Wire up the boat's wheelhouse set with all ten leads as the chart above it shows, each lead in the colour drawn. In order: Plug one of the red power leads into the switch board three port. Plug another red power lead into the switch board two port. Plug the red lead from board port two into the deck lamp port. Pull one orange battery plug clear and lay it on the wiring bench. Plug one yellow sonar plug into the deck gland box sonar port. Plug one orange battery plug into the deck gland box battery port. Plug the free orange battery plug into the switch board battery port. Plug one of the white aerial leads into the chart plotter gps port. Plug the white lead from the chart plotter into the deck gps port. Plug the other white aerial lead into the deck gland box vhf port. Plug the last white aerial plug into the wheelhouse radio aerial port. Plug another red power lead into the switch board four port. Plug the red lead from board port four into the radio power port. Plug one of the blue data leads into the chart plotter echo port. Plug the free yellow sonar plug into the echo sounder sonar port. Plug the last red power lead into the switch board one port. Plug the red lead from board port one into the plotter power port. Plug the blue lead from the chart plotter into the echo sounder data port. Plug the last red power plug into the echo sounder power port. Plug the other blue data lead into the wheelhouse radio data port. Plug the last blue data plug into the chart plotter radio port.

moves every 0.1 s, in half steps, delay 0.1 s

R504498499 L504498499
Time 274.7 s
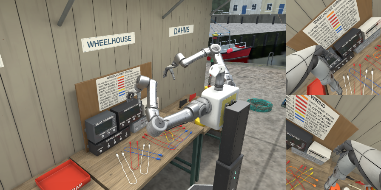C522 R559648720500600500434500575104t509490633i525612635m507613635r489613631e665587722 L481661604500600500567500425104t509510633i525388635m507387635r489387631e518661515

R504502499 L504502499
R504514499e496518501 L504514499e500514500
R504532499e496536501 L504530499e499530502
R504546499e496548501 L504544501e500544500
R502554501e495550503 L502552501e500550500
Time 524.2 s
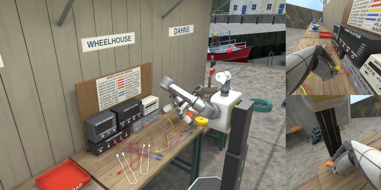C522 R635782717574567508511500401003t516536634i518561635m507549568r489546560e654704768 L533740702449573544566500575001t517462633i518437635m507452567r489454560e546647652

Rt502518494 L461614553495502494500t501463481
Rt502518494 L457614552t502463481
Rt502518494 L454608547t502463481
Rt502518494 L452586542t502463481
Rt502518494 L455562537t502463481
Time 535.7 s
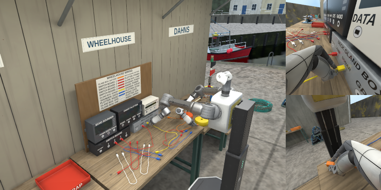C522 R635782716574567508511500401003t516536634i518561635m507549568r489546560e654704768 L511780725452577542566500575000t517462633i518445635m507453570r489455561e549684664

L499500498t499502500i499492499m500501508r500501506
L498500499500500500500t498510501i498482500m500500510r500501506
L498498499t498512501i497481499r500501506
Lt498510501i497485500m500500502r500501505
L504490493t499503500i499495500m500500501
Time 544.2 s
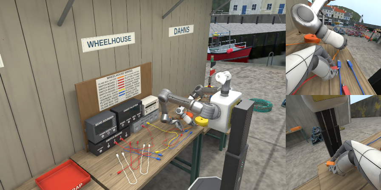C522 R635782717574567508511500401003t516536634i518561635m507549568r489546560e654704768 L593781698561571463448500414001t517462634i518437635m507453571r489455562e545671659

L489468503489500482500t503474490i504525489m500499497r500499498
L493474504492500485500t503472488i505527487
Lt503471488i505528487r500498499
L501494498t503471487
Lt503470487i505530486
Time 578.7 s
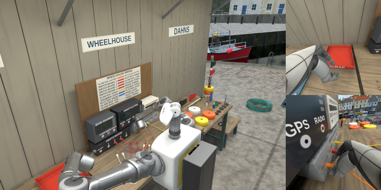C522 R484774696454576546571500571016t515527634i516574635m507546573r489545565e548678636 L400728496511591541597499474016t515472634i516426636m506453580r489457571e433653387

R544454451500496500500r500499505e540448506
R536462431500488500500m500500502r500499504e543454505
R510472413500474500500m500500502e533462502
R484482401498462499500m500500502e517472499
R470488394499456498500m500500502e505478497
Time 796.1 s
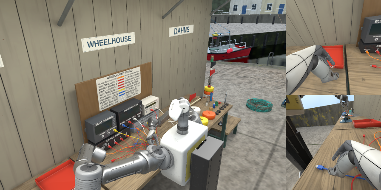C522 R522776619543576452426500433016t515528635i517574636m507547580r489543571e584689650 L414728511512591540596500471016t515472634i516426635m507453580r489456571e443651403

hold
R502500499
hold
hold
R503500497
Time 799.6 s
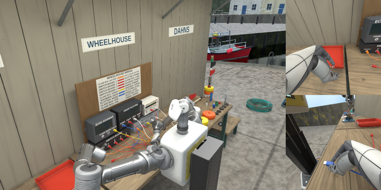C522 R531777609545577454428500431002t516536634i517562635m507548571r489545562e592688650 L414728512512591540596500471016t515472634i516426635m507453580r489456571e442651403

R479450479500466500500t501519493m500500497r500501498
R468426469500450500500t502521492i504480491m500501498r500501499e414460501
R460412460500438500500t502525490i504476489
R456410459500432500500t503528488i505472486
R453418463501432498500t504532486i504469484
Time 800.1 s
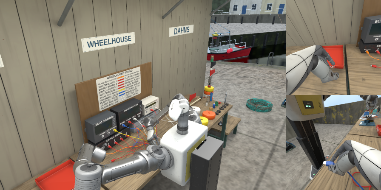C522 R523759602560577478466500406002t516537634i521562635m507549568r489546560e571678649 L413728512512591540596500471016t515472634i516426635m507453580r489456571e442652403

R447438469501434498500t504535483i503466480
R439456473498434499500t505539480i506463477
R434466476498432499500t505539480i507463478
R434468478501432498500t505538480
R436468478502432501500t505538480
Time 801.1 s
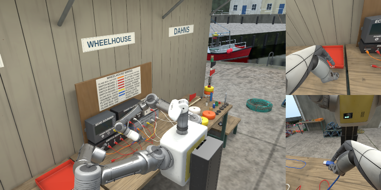C522 R489740594542576549576500435002t516537634i518561635m507549568r489546560e513663615 L413728511512591540596500471016t515472634i516426635m507453580r489456571e443652403

R436490503499432502500t505538481e441462407
R437492508500432500500t505538481
R437492508500432500500t505538481
R437490508499432502500t505538481
R436490510499432502500t505538481
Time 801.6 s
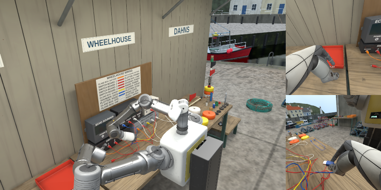C522 R470738596507576564600499490002t516537634i518562635m507549568r489546560e502655596 L413728511512591540596500471016t515472634i516426635m507453580r489456571e442651403

R436492512499432502500t505538481
R437496521499432502500t505538481
R440502532499432502500t505538481
R443504543499432502500t505538481
R443506549499434502500t505538481
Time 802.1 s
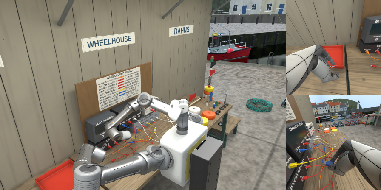C522 R451737603469576556587499549002t516537634i518562635m507549568r489546560e502649591 L413728511512591540596500471016t515472634i516426635m507453580r489456571e442651403

R441510557499442502500t505538481
R437514562500454500500t505538481
R432522571500474500500t505538481
R432530573499490502500t505538481
R444532558t505538481
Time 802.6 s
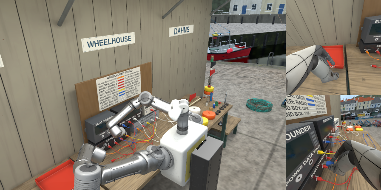C522 R433742619453577544567499574002t516537634i518562635m507549568r489546560e503653596 L413728511512591540596500472016t515472634i516426635m507453580r489456571e442651403

R465526539t505538481
R485512521t505538481
R500502508t505538481
Rt505535483i507465480
Rt504528488i505472486m500500499r500501499
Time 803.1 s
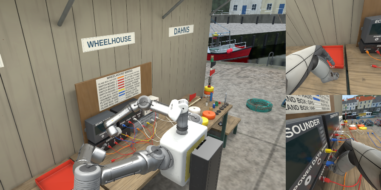C522 R428746624452576543567499575002t516537634i518561635m507549568r489546560e502659597 L414728511512591540596500471016t515472634i516426635m507453580r489456571e443651403

Rt502520493i503479491m500501498
Rt502517494i503482493m500500499
Rt502518494
R502498501t502518494
hold
hold
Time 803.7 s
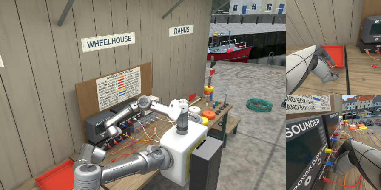C522 R427746624452576543567500575003t516536634i517562635m507549567r489547559e501659597 L413728511512591540596500471016t515472634i516426635m507453580r489456571e442651403

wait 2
R504498501
R501498502
R498498508500502500500
R492498512501504502500
R490498514
R490498514501502502500
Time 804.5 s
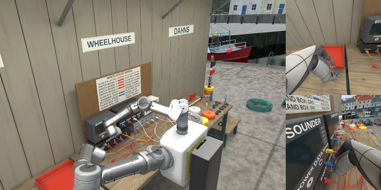C522 R425746626452576544568500573003t516536634i517562635m507549567r489547559e501661596 L413728511512591540596500471016t515472634i516426635m507453580r489456571e442651403

R490498512
R493498510
R496498507502500501500
R496498505t503521493i504480492m500500501r500499501
R498498506t503525490i504476489
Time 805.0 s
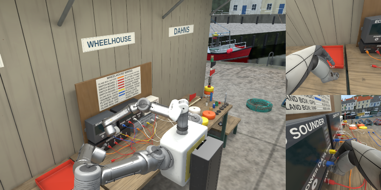C522 R423746628452575545568499573003t516536634i518562635m507549567r489547559e500663596 L414728511512591540596500471016t515472634i516426635m507453580r489456571e442651403

Rt504528488i505472486
Rt504531486i503468483
Rt505534484i505465480
Rt505538481i507462477
R499498504t506538481
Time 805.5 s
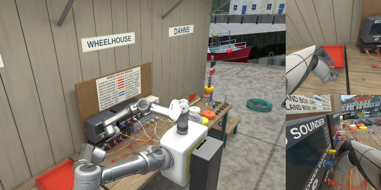C522 R423746628452575545568499573002t516537634i517561635m507549568r489546560e500663596 L413728511512591540596500471016t515472634i516426635m507453580r489456571e442651403

R498500506t505538481
R495500509t505538481
R492500512t505538481
R490502512t505538481
R490500514t505538481
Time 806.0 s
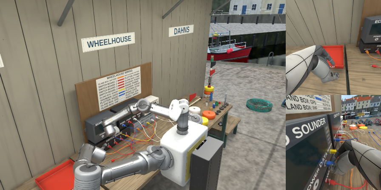C522 R422746629452575545568499573002t516538634i517562635m507549568r489546560e500665595 L414728511512591540596500471016t515472634i516426635m507453580r489456571e442651403

R489500515t505537481
R488500517t505538480i508463478
R488500517t505538480
Rt505538480
R495500511t505538480
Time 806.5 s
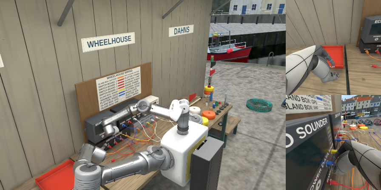C522 R421746630452575545568499573002t517538633i517562635m507549568r489546560e499666595 L414728511512591540596500471016t515472634i516426635m507453580r489456571e442651403

Rt505538481
Rt505538481
Rt504535483i507466481
R495500509t502517494i503483493
R499498504t500500499i500500501
R501498504t500499500i500501500
hold
R504498501t500499500i500500499
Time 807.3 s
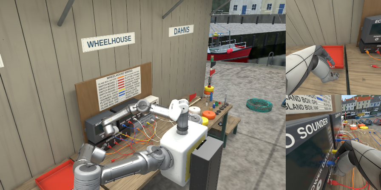C522 R420746630452575545568499573005t516536633i517564636m507549568r489546560e499665595 L413728512512591540596500471016t515472634i516426635m507453580r489456571e442651403

Rt500499500i500501500
R510488495t499495500i499505500m500499502r500499502
R513478491t499492500i499510499m500501504r500498505
R522466484t499494501i499508500m500500505r500497507
R531458474m500499508r500498507
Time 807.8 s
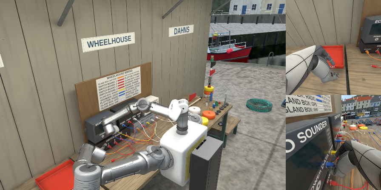C522 R423742629452575546568499573016t515528634i516573635m507549571r489544565e501661596 L413728511512591540596500471016t515472634i516426635m507453580r489456571e442651403

R545456463498496499500r500499506
R556460454498492499500i500499500m500500504
R551478455500476500500m499500502
R538500464501456498500m499500502r500500501
R528510471499442498500
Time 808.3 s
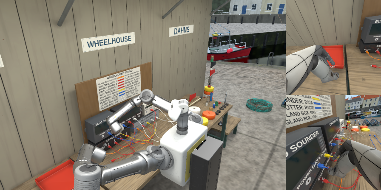C522 R433736618444575536554499584017t515528635i516574635m507547578r489543571e508644599 L414728511512591540596500471016t515472634i516426635m507453580r489456571e442651403

R525504474499436498500m500500502
R525500474499434498500
R523498474498436499500
R523498472498436499500m500500501
R521498473499436498500
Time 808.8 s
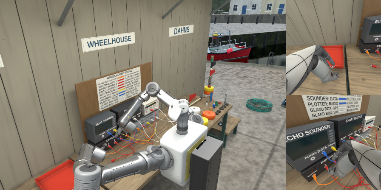C522 R438737609435576499498500600017t515528635i516574635m507547580r489543571e520634608 L413728511512591540596500471016t515472634i516426635m507453580r489456571e442651403

R520514477501440498500e538498539
R517536480500448500500e524522539
R513570485498462499500e502558540
R507600492500474500500e485590541
R506620495499482502500e488622553
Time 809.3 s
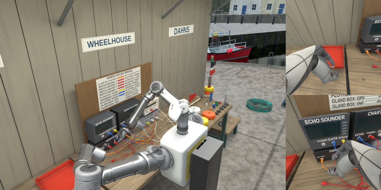C522 R441750603442577473457500590016t515528635i516574635m507547580r489543571e525643619 L413728511512591540596500471016t515472634i516426635m507453580r489456571e442652403

R506624495499484502500e495632551
R507610498499486502500e502618540
R506590494500488500500e530624551
R505556497e540606548
R505524504e529556528
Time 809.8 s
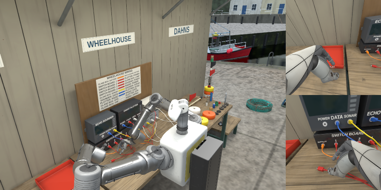C522 R442776601447577465446500584017t515528635i516574635m507547580r489543571e529673631 L413728511512591540596500471016t515472634i516426635m507453580r489456571e443652403

R503504505499500502500e506518506
Re498506499
hold
hold
hold
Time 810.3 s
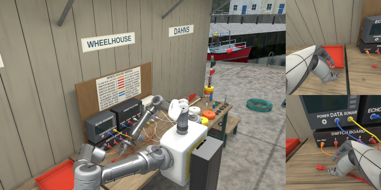C522 R442776601446577465446500584016t515528635i516574635m507547580r489543571e530675633 L413728511512591540596500471016t515472634i516426635m507453580r489456571e443651403

hold
hold
R504496499
hold
hold
hold
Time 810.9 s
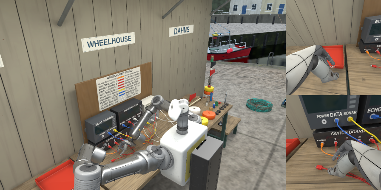C522 R443776601446577465446500584016t515528635i516574635m507547580r489543571e530675633 L413728511512591540596500471016t515472634i516426635m507453580r489456571e442651403

R488506492
R470516480500498500500
R456524468500496500500
R452530464500496500500
R462532474501496502500
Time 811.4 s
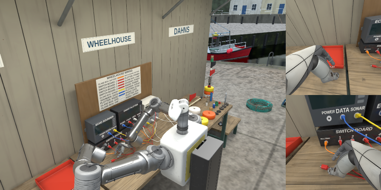C522 R434781595447577464444501583016t515528635i516574635m507547580r489543571e523681627 L413728511512591540596500472016t515472634i516426635m507453580r489456571e442651403

R476528482t501503500i500498500
R490524491t501506500i500495500
R499520498500500500500t501506500i500495500e501532498
Rt501505500i500495500e507526504
Rt501505500i501494500
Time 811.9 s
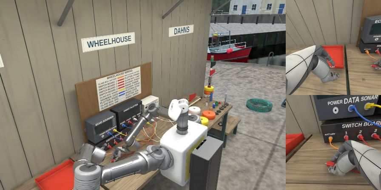C522 R430787593447577463443500582008t516534635i516569636m507547580r489543571e521688626 L414728511512591540596500471016t515472634i516426635m507453580r489456571e442651403

R502500501t500501500i500498500
Rt501512497i502488497m500500498r500500499
R502500501t503524491i504477491m500500496r500500497
Rt503526490i504476490
R502494501t501517494i502484494m500500497r500500497
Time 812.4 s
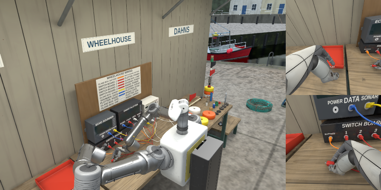C522 R430788593447577463443500582001t517538634i518563635m507547578r489543569e521689626 L413728511512591540596500471016t515472634i516426635m507453580r489456571e442651403

R502484501t501513496i501487495m500500497r500500497
R502470501t501517494i503483494m500500497r500500497
R504460499t501518493i503483493m500500497r500501497
R502456499t501518493m500500497r500501497
R502460499t501518493m500500497r500501497
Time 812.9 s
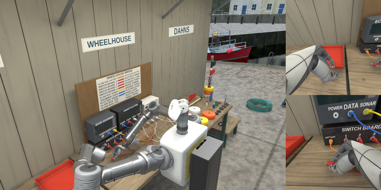C522 R430780593447577464443500582001t517538634i517563635m507548573r489544564e522683627 L413728511512591540596500471016t515472634i516426635m507453580r489456571e443651403

R502472501t501518494m500500497r500501497
Rt501518494m500500497
Rt501518494m500500497r500501498
Rt501518494m500501498r500501499
R502494499t501518494r500502499
R505468497500504500500t501518494m500501499e494474494
